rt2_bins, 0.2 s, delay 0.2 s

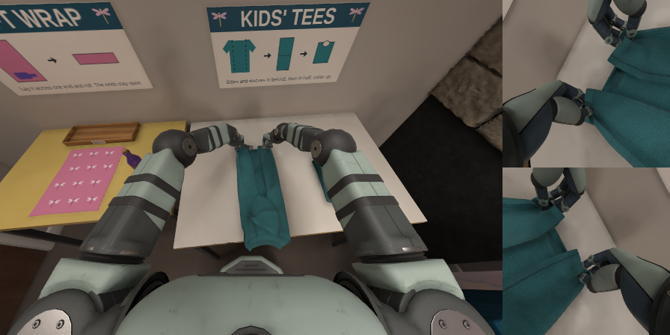R 677 -84 29, -7 -2 -100, 92 37 -7, 0, tips 14 42 101, 23 46 105, 3 46 105, -11 41 102. L 666 56 28, -8 2 -100, -98 20 8, 0, tips 12 -42 101, 19 -48 105, 3 -45 104, -11 -42 102. Base. Head 0 56. Camera 128 0 677, 55 0 -83, 0 -100 0

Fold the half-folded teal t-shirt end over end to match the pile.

0 122 127 139 128 128 128 255 128 128 128 128 128 128 128 128 128 128 128 128 123 127 138 128 128 128 255 128 128 128 128 128 128 128 128 128 128 128 128 128 128 128 128 128
